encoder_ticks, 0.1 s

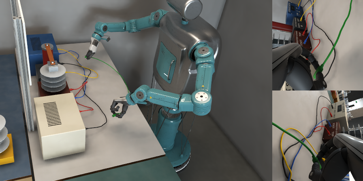R joints 24 54 -15 104 69 -59 -61, 526 -342 101, 45 -19 -87, 37 93 -2, 2, tips 17 34 106, 18 58 108, 6 45 63. L joints 72 60 -81 108 61 -40 -27, 541 242 102, 45 21 -87, -33 94 6, 2, tips 18 -34 106, 20 -56 108, 6 -45 63. Torso joints 305. Base. Camera 1000 1283 1158, -38 -70 -61, -91 39 13
2325,2660,1878,3227,2839,1377,1359,2,17,34,106,18,58,108,6,45,63,2866,2731,1132,3273,2745,1595,1740,2,18,-34,106,20,-56,108,6,-45,63,305,0,0,2048

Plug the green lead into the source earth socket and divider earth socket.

2440,2593,1811,3152,2890,1317,1248,0,18,40,103,19,51,104,6,45,63,2906,2707,1120,3162,3004,1607,1424,0,18,-39,103,20,-49,104,6,-45,63,305,0,0,2048
